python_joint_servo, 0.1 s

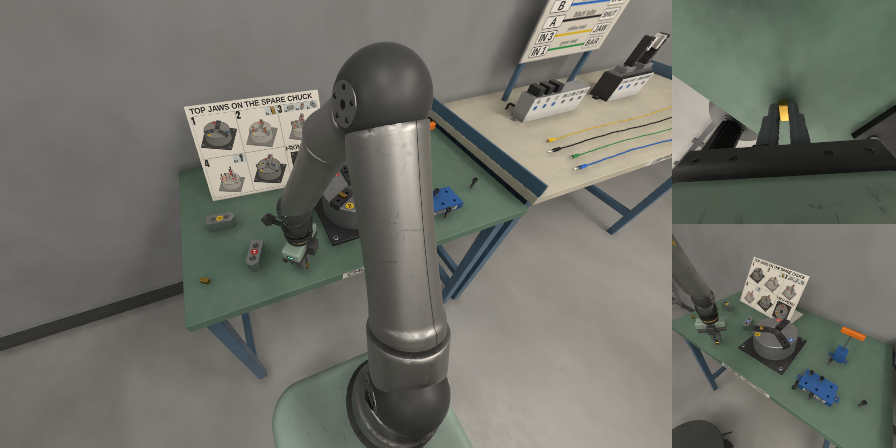R joints 9 28 20 129 -21 27 -21, 424 60 821, 0 0 -100, 76 -65 0, 11. Torso joints 480. Camera 4 123 1487, 60 -23 -77, -36 -93 0
arm.servo_j([0.156, 0.482, 0.354, 2.249, -0.370, 0.463, -0.368])
arm.gripper.move(0.011)
torso.move(0.480)

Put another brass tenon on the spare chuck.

arm.servo_j([0.164, 0.470, 0.363, 2.249, -0.362, 0.475, -0.376])
arm.gripper.move(0.000)
